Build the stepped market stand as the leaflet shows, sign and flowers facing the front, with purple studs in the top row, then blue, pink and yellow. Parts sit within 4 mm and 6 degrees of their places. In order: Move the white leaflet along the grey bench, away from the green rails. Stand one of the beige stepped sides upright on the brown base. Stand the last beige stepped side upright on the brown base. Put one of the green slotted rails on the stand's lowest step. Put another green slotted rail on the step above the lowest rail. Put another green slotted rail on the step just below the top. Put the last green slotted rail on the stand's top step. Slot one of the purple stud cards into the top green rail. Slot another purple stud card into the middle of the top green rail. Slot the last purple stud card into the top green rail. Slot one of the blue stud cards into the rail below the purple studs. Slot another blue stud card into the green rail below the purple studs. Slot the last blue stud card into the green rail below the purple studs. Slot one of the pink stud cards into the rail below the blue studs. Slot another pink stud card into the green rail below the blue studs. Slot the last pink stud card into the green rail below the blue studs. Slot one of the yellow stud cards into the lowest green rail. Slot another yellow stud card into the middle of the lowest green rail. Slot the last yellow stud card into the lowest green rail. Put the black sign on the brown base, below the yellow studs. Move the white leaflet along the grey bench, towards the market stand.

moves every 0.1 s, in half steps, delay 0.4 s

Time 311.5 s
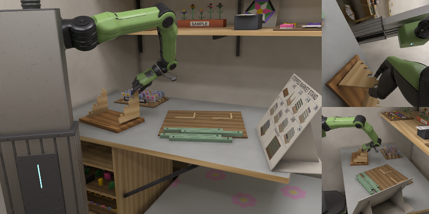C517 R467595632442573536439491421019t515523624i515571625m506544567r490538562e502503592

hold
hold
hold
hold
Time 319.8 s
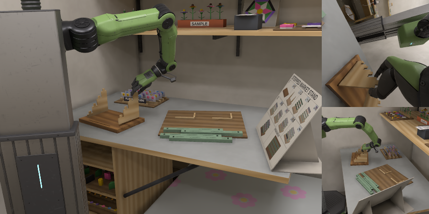C517 R466596632443574536439491421019t515523624i515571625m506544567r490538562e502505593

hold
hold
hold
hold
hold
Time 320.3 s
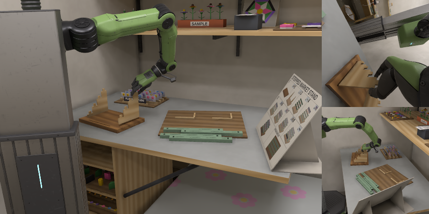C517 R466596632443574536439491421019t515523624i515571625m506544567r490538562e502505593

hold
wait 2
R501500498
hold
hold
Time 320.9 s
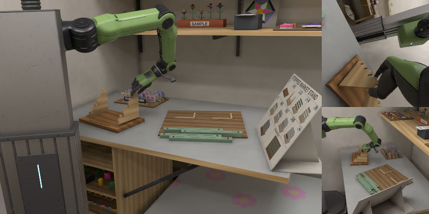C517 R466596632443574536439491421019t515523624i515571625m506544567r490538562e502505593

hold
R500500500502500501500
hold
hold
R501498498
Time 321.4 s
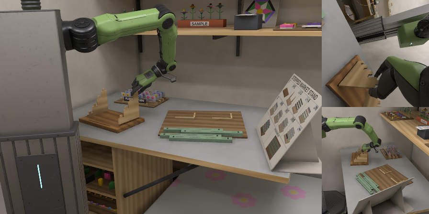C517 R466596632442574536439491421019t515523624i515571625m506544567r490538562e502505593

hold
hold
R498500499
hold
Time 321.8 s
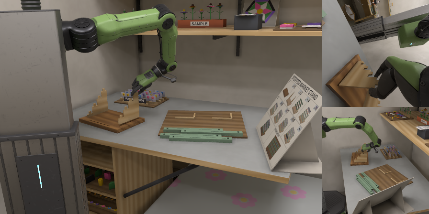C517 R466596632442573536439491421019t515523624i515571625m506544567r490538562e502505592

hold
R500504500
R500512500e500512500
R500512500e500516500
hold
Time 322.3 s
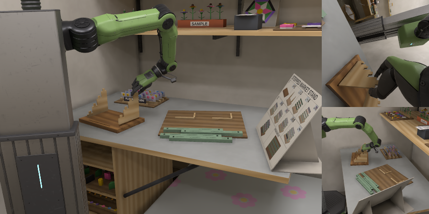C517 R466596632442573536439491421019t515523624i515571625m506544567r490538562e502505592

R500500500
hold
hold
hold
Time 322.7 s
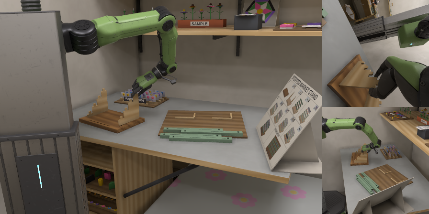C517 R466598632442573536439491421019t515523624i515571625m506544567r490538562e502507592

hold
R500494500
R500490500
hold
R498498499
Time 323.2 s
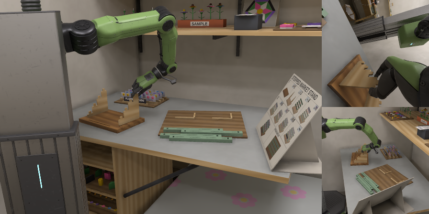C517 R466598632442573536439491421018t515524624i515570625m506544567r490538562e502507592

hold
hold
hold
hold
hold
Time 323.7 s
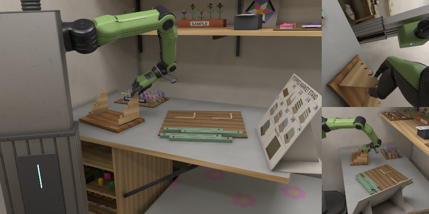C517 R466597632442573536439491421019t515523624i515571625m506544567r490538562e502506592

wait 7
R498498499
hold
hold
hold
hold
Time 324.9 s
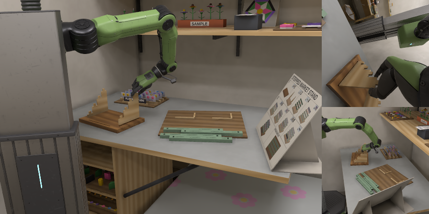C517 R466597632442573536439491421019t515523624i515571625m506544567r490538562e502506592

R499502502
R499508502
R500510500
hold
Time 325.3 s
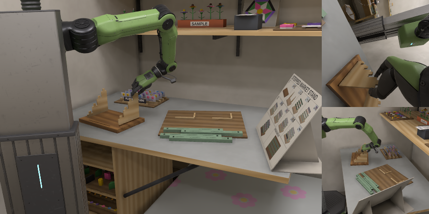C517 R466597632442573536439491421019t515523624i515571625m506544567r490538562e502505592

hold
hold
R498500504497500497500
R499500506
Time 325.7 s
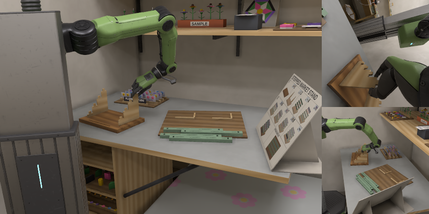C517 R466598632442573536439491421019t515523624i515571625m506544567r490538562e502507592

hold
R499500497503500503500
R499500497
hold
hold
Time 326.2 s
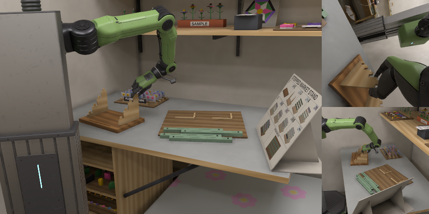C517 R466598633444575536439492421019t515523624i515571625m506544567r490538562e501506593

hold
R500504500
R500512500e500514500
R500518500e500520500
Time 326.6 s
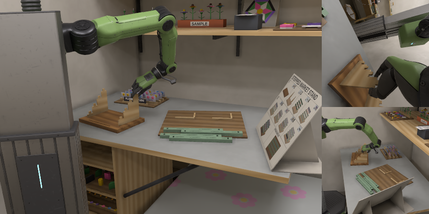C517 R466598632443573537439492421019t515523624i515571625m506544567r490538562e502507593

R499514502e500514500
hold
hold
hold
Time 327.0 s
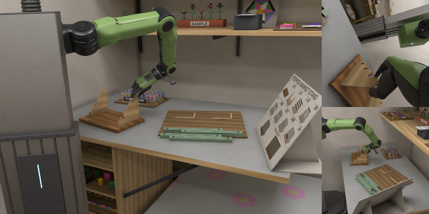C517 R466600632443573536439492421019t515523624i515571625m506544567r490538562e502508593

hold
R500502500t500502500i500497500
Rt500501500i500499500
Rt500499500i500501500
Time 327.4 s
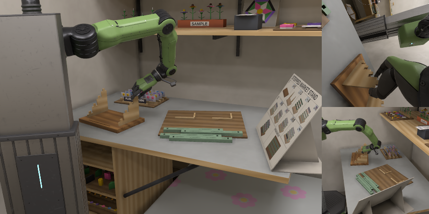C517 R466601633443573536439492421019t515523624i515571625m506544567r490538562e502510593

Rt500497500i500503500
Rt500496500i500504500
Rt500492500i500507500m500500501r500500501
Rt500490500i500509500m500499504r500501503
Rm500499505r500502503
Rm500500505r500502503
Rm500500503
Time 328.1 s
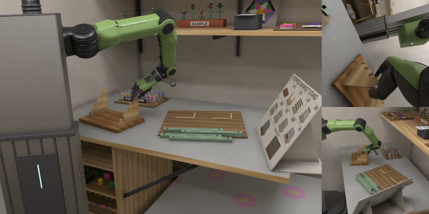C517 R466602633443573537439492421025t514520624i514575625m506544567r490538562e502510593

Rt501499500m500500502
Rr500500501
hold
hold
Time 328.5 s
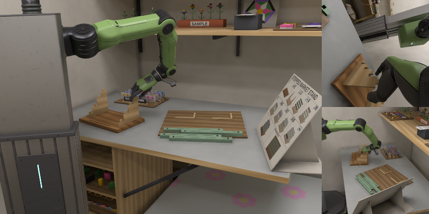C517 R466602633443573537439492421037t514511624i514583625m506544573r490540565e502510593

R500496500
R500484500e500484500
R500468500e500468500
R499458497e500458500
R499462497e500460500
R499476497e500474500
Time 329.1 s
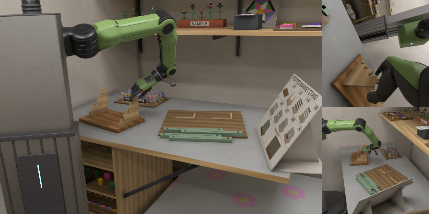C517 R466601633442573536439491421038t515510624i514583625m506543574r490540566e502510593

hold
hold
hold
R499498502
